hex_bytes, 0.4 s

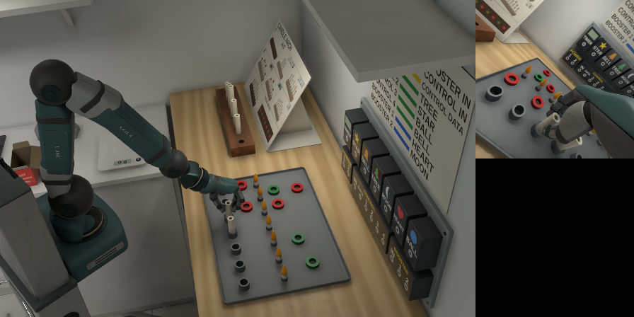R -107 1072 1078, 7 100 1, 99 -7 14, 14, tips 15 32 125, 24 61 126, 6 61 126. Base. Camera 1131, -5 64 77, 100 7 0

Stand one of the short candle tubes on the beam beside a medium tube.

80580A755800800800E137FF7FF7F67F48047F78007FA7F4800800800
